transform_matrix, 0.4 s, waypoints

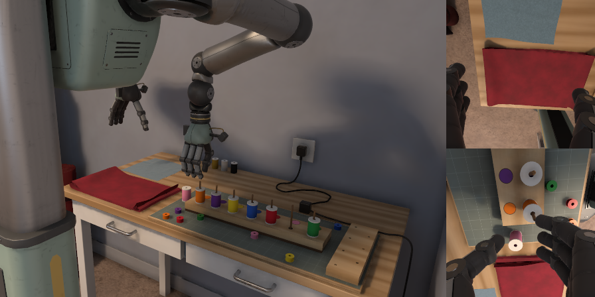R 416 -36 131, -2 -1 -100, -100 -2 2, 40, tips 0 -29 144, 23 27 147, 0 29 147, -23 27 147. L 480 319 213, 0 0 -100, 0 -100 0, 126, tips 0 76 145, 23 -74 147, 0 -74 147, -23 -74 147. Base. Camera -423 -632 501, 82 50 -28, 53 -85 3
right matrix: 0.024 -0.999 -0.022 0.416 -1.000 -0.023 -0.013 -0.036 0.012 0.022 -1.000 0.131; gripper: 0.040; thumb: 0.000 -0.029 0.144; index: 0.023 0.027 0.147; middle: 0.000 0.029 0.147; ring: -0.023 0.027 0.147
left matrix: 1.000 0.000 -0.003 0.480 0.000 -1.000 0.000 0.319 -0.003 0.000 -1.000 0.213; gripper: 0.126; thumb: 0.000 0.076 0.145; index: 0.023 -0.074 0.147; middle: 0.000 -0.074 0.147; ring: -0.023 -0.074 0.147
base: 0.000 0.000 0.000

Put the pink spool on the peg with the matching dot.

right matrix: 0.017 -1.000 0.004 0.430 -1.000 -0.017 -0.007 0.024 0.007 -0.003 -1.000 0.087; thumb: 0.000 -0.030 0.144; middle: 0.000 0.028 0.146
left matrix: 1.000 0.000 -0.003 0.480 0.000 -1.000 0.000 0.320 -0.003 0.000 -1.000 0.212
